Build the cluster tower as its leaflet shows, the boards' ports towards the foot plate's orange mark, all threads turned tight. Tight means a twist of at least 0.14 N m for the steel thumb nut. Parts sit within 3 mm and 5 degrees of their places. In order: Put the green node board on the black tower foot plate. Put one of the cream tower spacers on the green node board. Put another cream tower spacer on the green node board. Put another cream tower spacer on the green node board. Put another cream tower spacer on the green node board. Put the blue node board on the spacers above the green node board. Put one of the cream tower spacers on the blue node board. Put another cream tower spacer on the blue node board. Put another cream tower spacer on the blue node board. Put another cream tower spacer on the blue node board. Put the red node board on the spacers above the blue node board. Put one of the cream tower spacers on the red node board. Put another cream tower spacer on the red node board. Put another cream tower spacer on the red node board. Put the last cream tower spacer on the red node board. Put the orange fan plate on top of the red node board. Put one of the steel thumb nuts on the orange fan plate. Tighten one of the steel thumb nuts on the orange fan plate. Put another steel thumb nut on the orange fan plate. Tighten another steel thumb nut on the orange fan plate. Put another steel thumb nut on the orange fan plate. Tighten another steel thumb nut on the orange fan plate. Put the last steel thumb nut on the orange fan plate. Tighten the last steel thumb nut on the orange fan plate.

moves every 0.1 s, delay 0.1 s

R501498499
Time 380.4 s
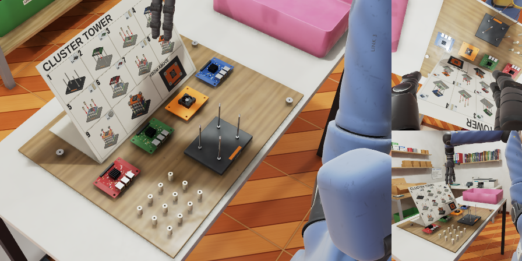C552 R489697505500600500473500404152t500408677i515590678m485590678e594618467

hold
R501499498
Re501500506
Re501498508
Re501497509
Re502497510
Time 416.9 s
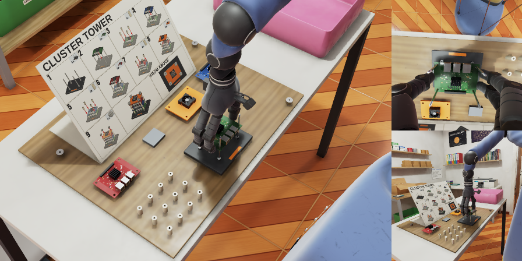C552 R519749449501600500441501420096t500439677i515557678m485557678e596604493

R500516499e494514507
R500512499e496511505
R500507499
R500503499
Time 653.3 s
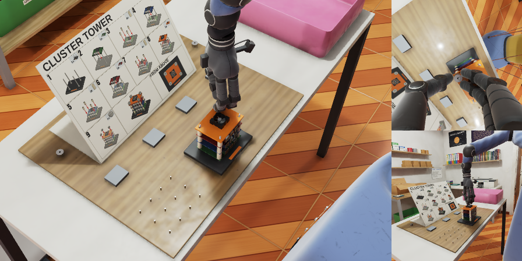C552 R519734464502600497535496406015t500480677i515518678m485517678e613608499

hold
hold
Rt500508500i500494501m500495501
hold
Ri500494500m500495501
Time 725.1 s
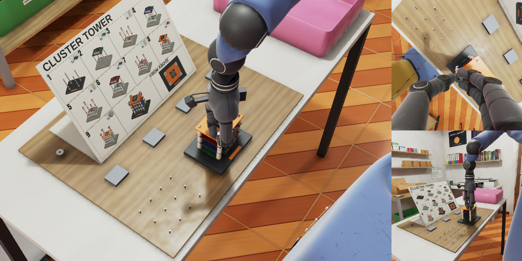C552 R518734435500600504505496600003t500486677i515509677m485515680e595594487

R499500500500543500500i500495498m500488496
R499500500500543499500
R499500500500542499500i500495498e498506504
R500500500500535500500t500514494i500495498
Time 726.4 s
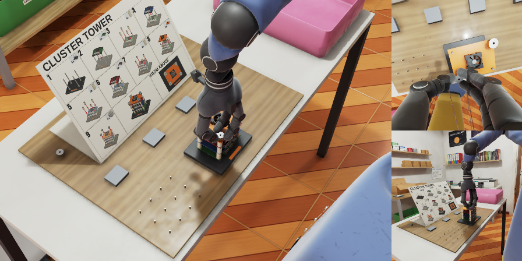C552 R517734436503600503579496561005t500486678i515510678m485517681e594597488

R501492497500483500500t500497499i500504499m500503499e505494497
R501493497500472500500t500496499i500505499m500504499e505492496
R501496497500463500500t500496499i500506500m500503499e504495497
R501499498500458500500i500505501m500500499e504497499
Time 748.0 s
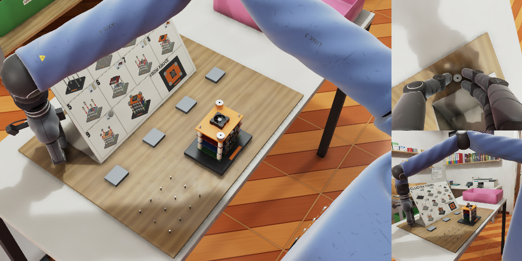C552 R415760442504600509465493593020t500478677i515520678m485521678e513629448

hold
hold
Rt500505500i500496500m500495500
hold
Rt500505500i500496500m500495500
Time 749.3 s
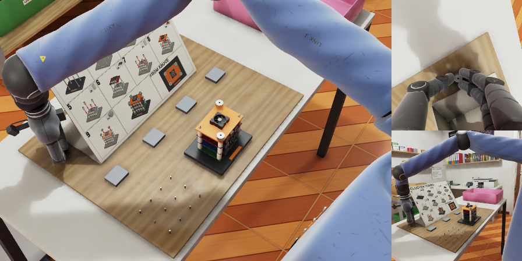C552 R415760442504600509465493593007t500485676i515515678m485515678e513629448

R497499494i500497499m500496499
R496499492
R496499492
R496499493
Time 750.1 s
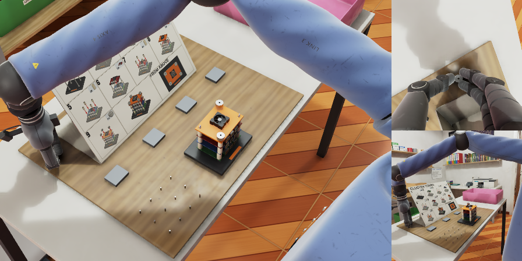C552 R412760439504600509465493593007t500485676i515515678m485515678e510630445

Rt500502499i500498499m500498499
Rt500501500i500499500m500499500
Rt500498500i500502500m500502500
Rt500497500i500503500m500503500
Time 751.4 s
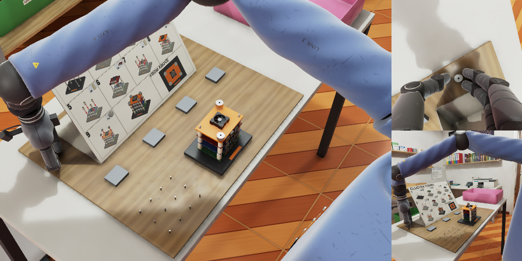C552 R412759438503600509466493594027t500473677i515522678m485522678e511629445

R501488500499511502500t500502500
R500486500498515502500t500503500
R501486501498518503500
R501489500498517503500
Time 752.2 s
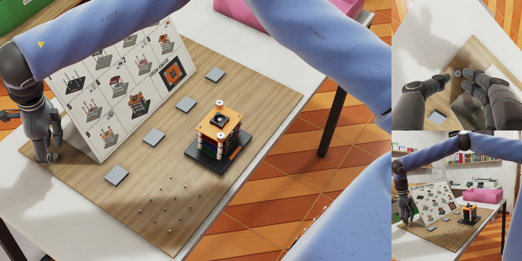C552 R412753439500600505498495600024t500476677i515522678m485522678e515629452

hold
hold
hold
R500501500
R500503500
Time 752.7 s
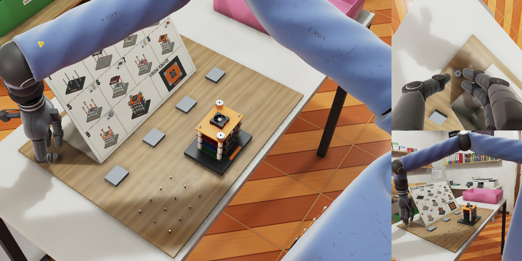C552 R412753439500600504499496600024t500476677i515522678m485522678e515630452

R500507500
R500510500
R500512500
R500510500
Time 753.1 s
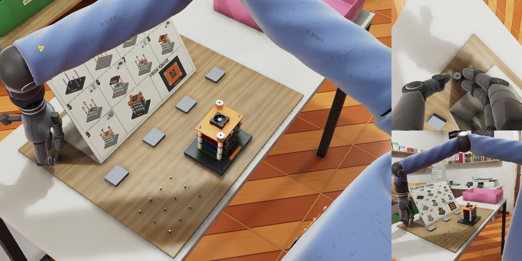C552 R411757439500600504499496600024t500476677i515522678m485522678e514633453

R501507500
R501504500
hold
hold
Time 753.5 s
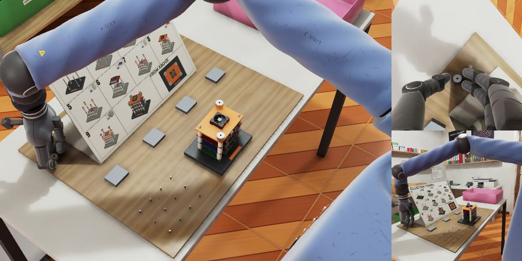C552 R411760439500600504499496600024t500476677i515522678m485522678e514634453

hold
Rt500506500i500495500m500494500
R501499499
Rt500506500i500495500m500494500
Rt500506500i500495500m500494500
Rt500506500i500495500m500494500
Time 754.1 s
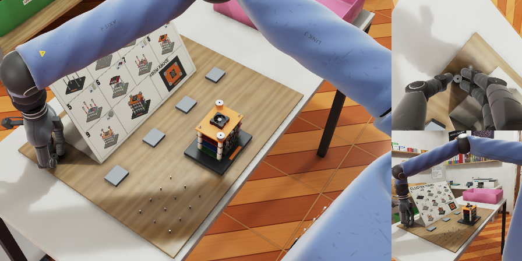C552 R411760439500600505499495600013t500482677i515517678m485517678e514634453

Rt500500499i500495500m500499500
Ri500494500m500500499
Ri500494500
Ri500493499
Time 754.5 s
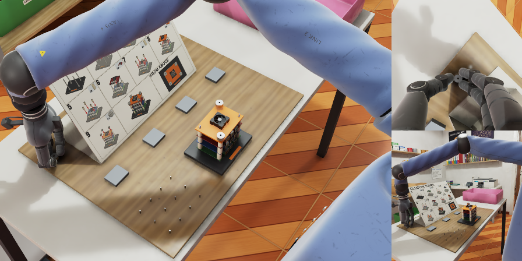C552 R411760439500600504499496600010t500482677i515512679m485516679e514634453

Rt500504499i500498498m500496499
Rt500506499i500497498m500495499
Rt500504499i500499499m500496499
R500498499i500498499
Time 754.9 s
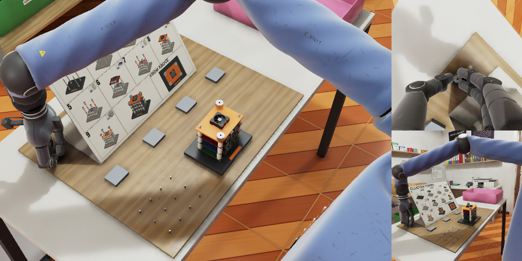C552 R411760439500600505499495600008t500482677i515511678m485515678e514634453

R501497499t500504499i500497499
R504494495t500504498
R510490490
R517487482m500496498
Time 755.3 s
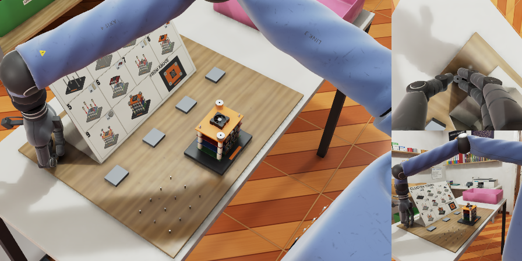C552 R412759438500600505499495600008t500482677i515511678m485515678e515632454

R525484473500501500500
R530483467500502500500
R533482464500502500500t500505499m500496499
R535483463499502499500
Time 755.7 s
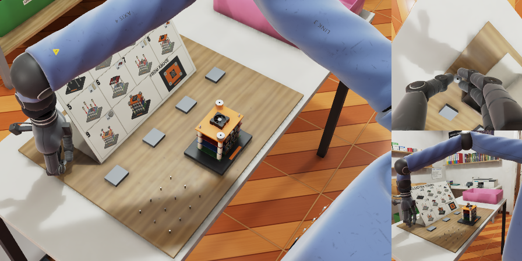C552 R423753426499600505501495600008t500482676i515511678m485515678e521625457

R535483463499502499500t500506498i500496498m500495498
R535484465499502499500m500494498
R536484469500502499500
R537484479500503498500
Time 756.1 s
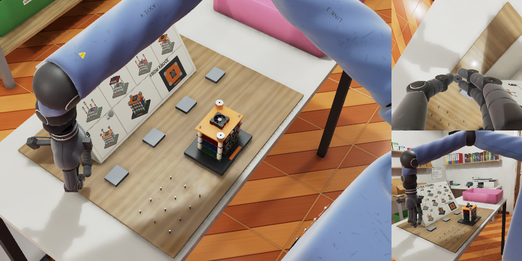C552 R438746411499600505504495600007t500483677i515510678m485515678e527619460

R538486493
R541487509499502499500
R542488521499502499500
R543488527499502499500
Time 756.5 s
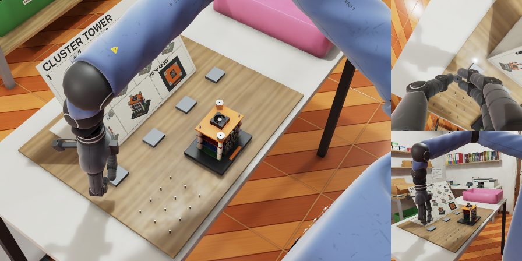C552 R455740411499600505507495600007t500483677i515510678m485515678e539614469

R544489529500502499500
R544489529500502499500
R543489529500503499500
R542489528
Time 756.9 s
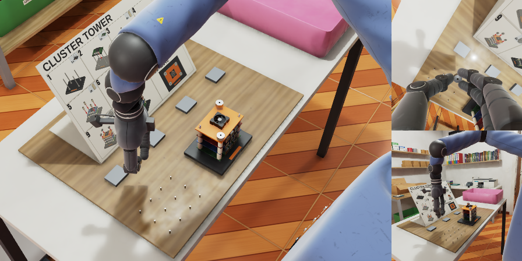C552 R476735424499600505510495599007t500483677i515510678m485515678e558611482

R542489528500502498500e546493522
R543488529500502498500e548492519
R543488529500502499500i500497499e550494519
R540489526500502499500e548496517
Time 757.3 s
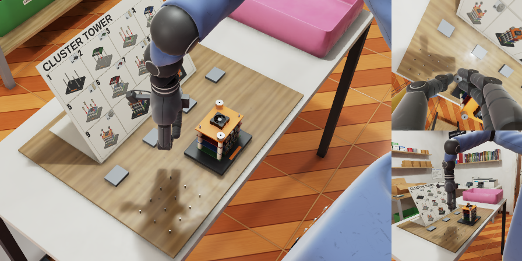C552 R492731435500600505513495599007t500483677i515510678m485515678e579608491

R535490523500502499500e543497514
R527493518e534499510
R518495512i500498499m500495498
R509497505t500504498
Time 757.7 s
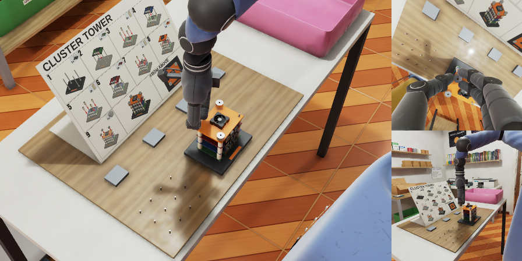C552 R506728445500600504515496599007t500483677i515511678m485515678e594606495

R503497501
hold
Rm500496499
hold
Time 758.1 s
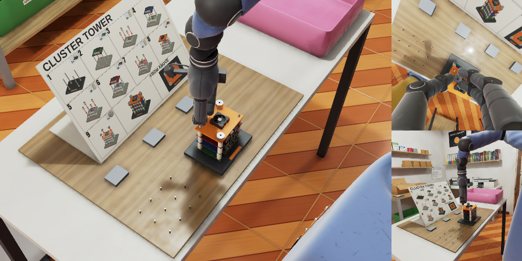C552 R508727446500600504515496599008t500483676i515511678m485514678e595606495

hold
hold
hold
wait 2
R499499498500501500500
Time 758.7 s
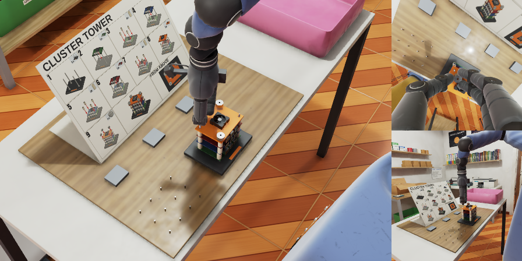C552 R508727446501600504515496599008t500483676i515511678m485515678e595606495

hold
hold
hold
R499500498m500495498
R498502497
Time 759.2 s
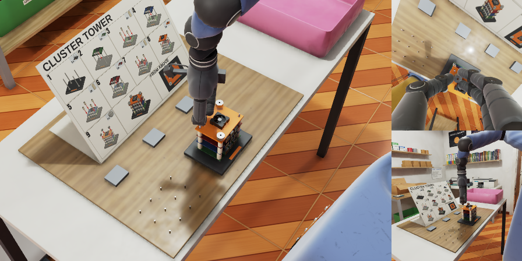C552 R507728446501600504516496599008t500483676i515511678m485515678e595606495

R496504496
R496505496
R496505496
R497506496
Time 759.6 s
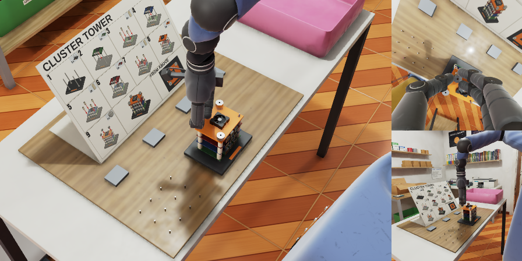C552 R506730445501600504516496599008t500483676i515511678m485515678e592608495

R498506497
R499505498
hold
R500501498
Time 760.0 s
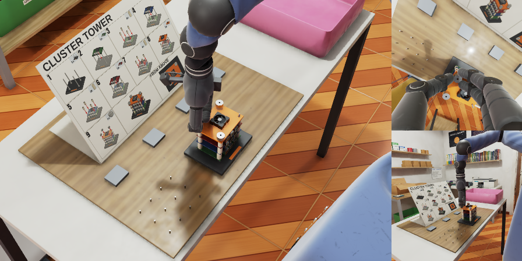C552 R505732444501600504516496599007t500483676i515511678m485514678e590609495

hold
hold
R500500499t500505498m500495498
Rt500506498m500494498
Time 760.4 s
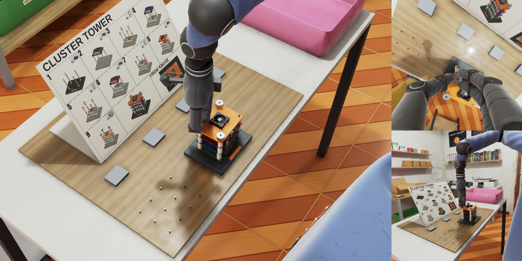C552 R505732444501600504516496599007t500483676i515511678m485514678e590609495

hold
hold
R500499499
R501497499
R502494500
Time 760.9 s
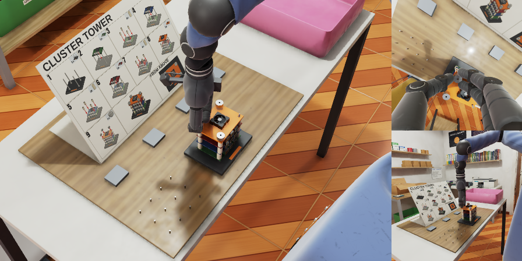C552 R505732444501600504516496599007t500483676i515511678m485514678e591609495

R502491500t500504499m500495499
R502490499
R502490499m500495498
R501492500i500498500
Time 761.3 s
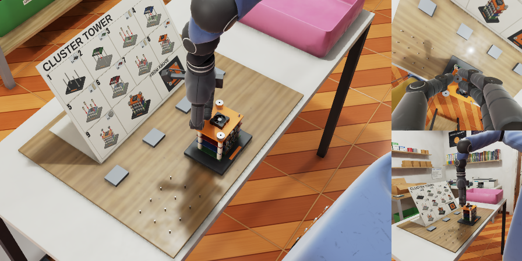C552 R506729445501600504515496599008t500482676i515511678m485514678e593607495

R501495500
hold
hold
hold
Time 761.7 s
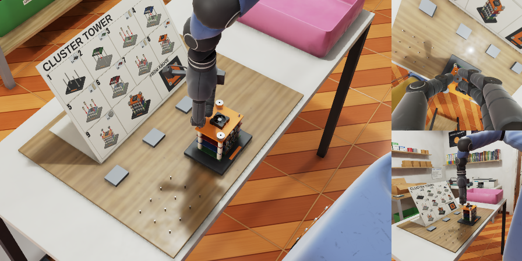C552 R507728445501600504516496599008t500482676i515511678m485514678e594607495

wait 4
R499500498
R498502498
R497506497
R497508497
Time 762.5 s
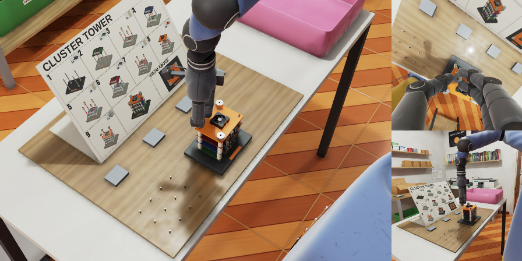C552 R506730444501600504516496599008t500482676i515511678m485514678e592608495

R497508497
R498507498e496503501
R500505498
R500502498
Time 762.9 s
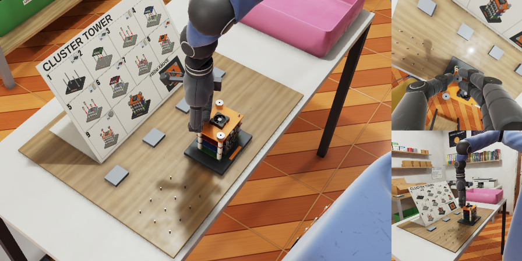C552 R505732444501600504516496599008t500482676i515511678m485514678e590609495

hold
hold
hold
R500499499
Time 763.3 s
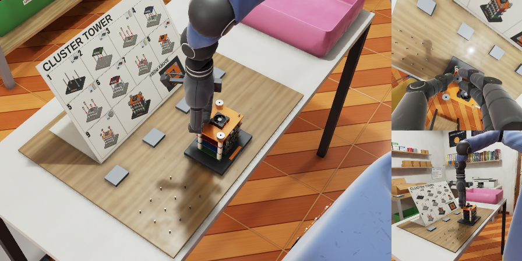C552 R505733444501600504516496599008t500483676i515511678m485514678e590609495

hold
R500501499
hold
R499501498501503500500
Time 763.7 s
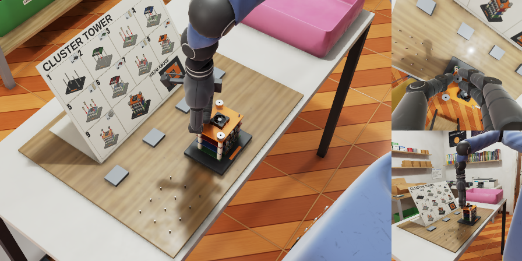C552 R505733444501600504516496599008t500482676i515511678m485514678e590609496

R499500498501509500500
R499500499500522500500
R498499499500534500500t500505498
R499500499500543500500i500498498m500494498e499508504
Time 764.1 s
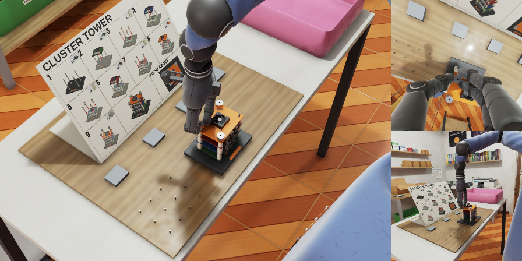C552 R504733445502600505544495590007t500484676i515510678m485518679e589611496

R501500498499548500500i500498498
R503501497499550499500t500504499i500498499
R501500499499550499500e501512507
R500500499500550500500
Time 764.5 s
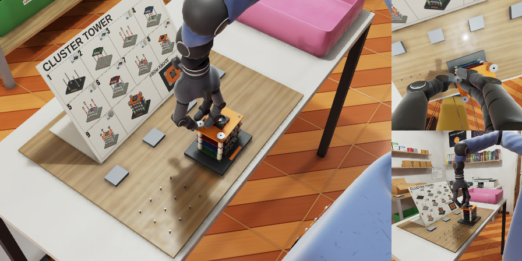C552 R505733445504600501595496531004t500485676i515507676m485517679e589615498

R500500500500550500500m500493498
R500500500500549499500e505512507
R500500500500549499500
R500500499500549500500
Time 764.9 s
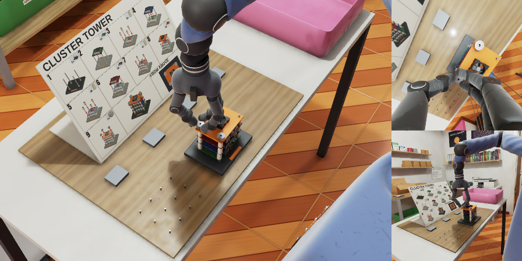C552 R505734445504600499594496468004t500485676i515507676m485517679e590619501

R500500499500549500500e508513509
R501500499500549500500
R500500498500549500500e508511507
R500500498499548500500
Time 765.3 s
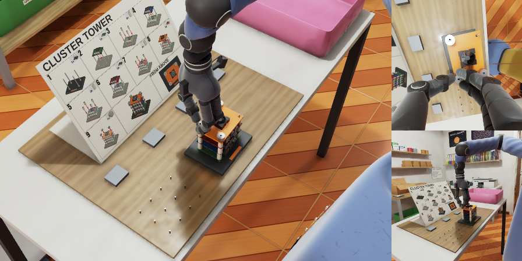C552 R506734446502600496541496409003t500485676i515507676m485516679e594623504

R499500498499547500500e509495500
R499500498500546500500e507489497
R499500497500546500500
R498500498500544500500e507505504
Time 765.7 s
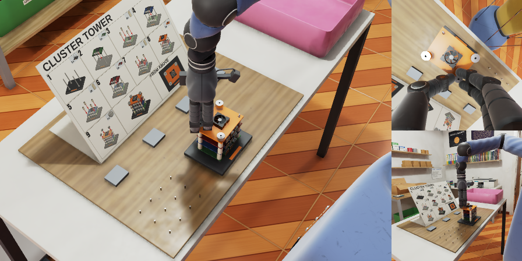C552 R507734445499600496482496402003t500485676i515506676m485515678e597622504

R498500499500534500500e505493498
R497499498500521500500t500505498m500496499e504485494
R497499499500510500500
hold
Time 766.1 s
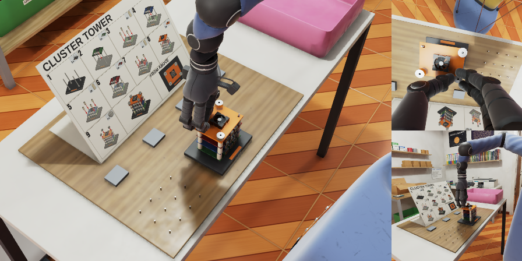C552 R507734445498600496449496414004t500484676i515506676m485515679e597618502

R497500499500500501500
hold
hold
R498499499t500503499m500497499
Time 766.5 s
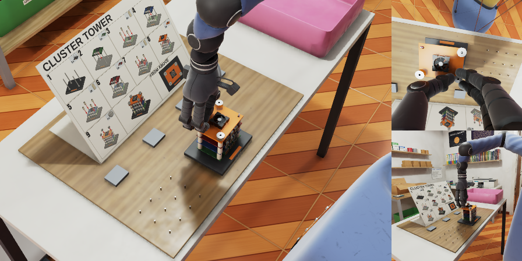C552 R507734445498600496448496415004t500485676i515506676m485515679e598618502

R497498499t500501500m500499500
R497495499t500499500i500501500m500501500
R497492499t500498500i500503500m500502500
R498490499t500497500i500504500m500504500
R499491499
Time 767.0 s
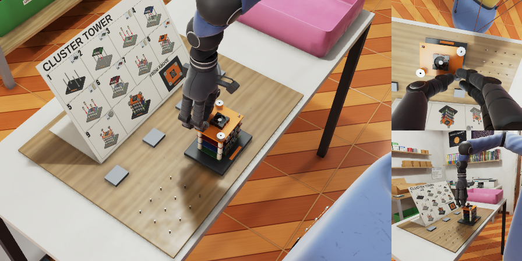C552 R506731445498600496448496415008t500482676i515509676m485517679e598617501

Rt500500499i500502500m500502500
R499497499t500501500i500506501
Rt500500501i500507501m500499499
Ri500506501
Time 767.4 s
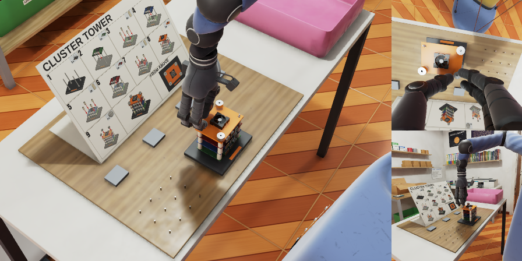C552 R506730445498600496449496414012t500482676i515514677m485519679e599616501

R500499499500498500500t500503500i500498501m500494499
R500499498501491499500t500503499i500499500m500497499e498495497
R500499498503482499500t500512495i500492497m500491497
R499498498504470499500t500502500i500499500m500499500
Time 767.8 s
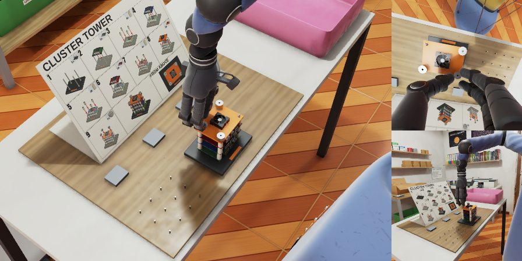C552 R506730445499600498466498406001t500489674i515512676m485512676e597614500

R499499498504460499500t500508497i500494498m500494498e491489492
R499499498503455500500t500497503i500501502m500501502
R499499498502452500500t500503500i500498500m500498500
R500499499501452500500t500497501i500502501m500502501e502494497
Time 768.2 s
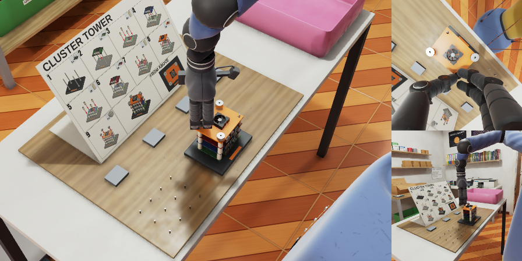C552 R506730445500600501524501403000t500489676i515511677m485511677e594610497

R499499499500452500500t500497501i500502501m500501501
R499498498500452501500i500502501
R498499497500452501500e502495498
R499499497501452500500
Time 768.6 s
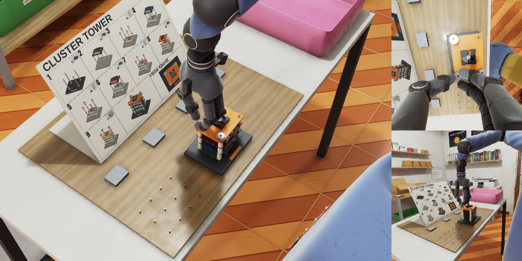C552 R505730445499600501582501443004t500486676i515512678m485513678e595607495

R499499497501452500500
R500499497500452500500e504496498
R500498498500452500500
R500498498500451501500e503494497
